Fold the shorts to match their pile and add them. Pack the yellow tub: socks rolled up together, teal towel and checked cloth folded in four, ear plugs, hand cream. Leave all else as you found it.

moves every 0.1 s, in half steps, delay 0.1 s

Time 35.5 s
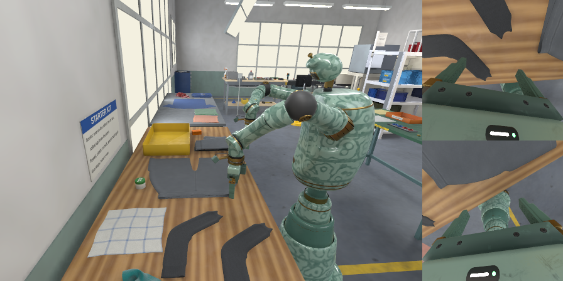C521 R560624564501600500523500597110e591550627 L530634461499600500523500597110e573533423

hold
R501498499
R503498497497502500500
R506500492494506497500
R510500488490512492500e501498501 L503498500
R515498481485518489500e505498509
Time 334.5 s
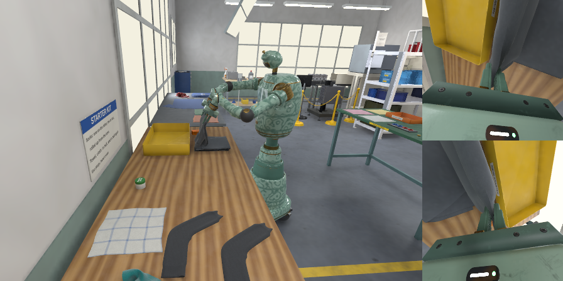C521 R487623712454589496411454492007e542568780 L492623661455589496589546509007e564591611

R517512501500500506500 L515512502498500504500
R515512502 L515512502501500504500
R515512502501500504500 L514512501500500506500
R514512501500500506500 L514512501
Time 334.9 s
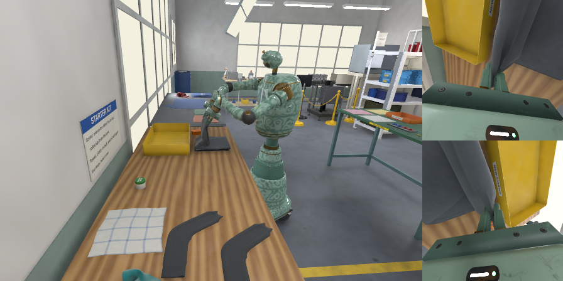C521 R490626712451587496413451492007e543570782 L495626661452587496587549508007e566594609

R514514501 L515512502498500504500
R515512502500500503500 L515512502500500506500
R514510501500500506500e503500506 L514512501
R513510502 L514512501501500504500
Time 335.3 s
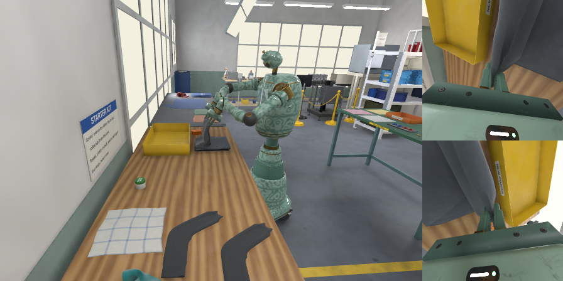C521 R493629712449586496415449492007e544572783 L498629662448586495585552508007e568597608

R513510502500500503500 L513510499500500506500
R514512501500500503500 L514510501
R513512502498500504500 L513510502500500503500
R513510502498500504500 L511510501500500506500
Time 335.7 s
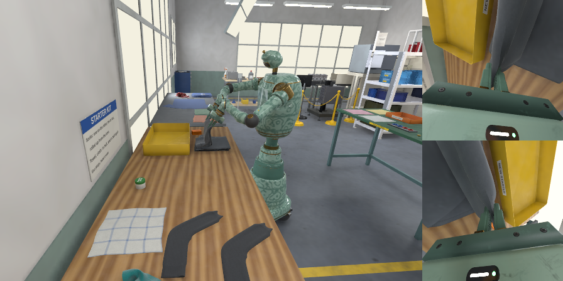C521 R496632712446584495416446492007e544573784 L501632662446584495584554508007e571599606

R513510502501500504500 L513510502
R511510501501500504500 L513510502500500503500
R513508499 L511510501500500503500
R508506500500500503500 L508506500
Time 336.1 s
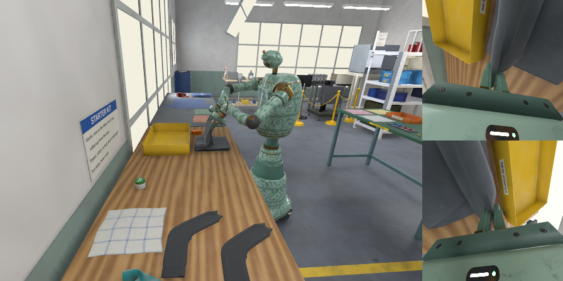C521 R498635713444582495418443492007e545575785 L503635662444583495582556508007e573601605

hold
hold
hold
hold
R507504502499500501500 L506504500500500503500
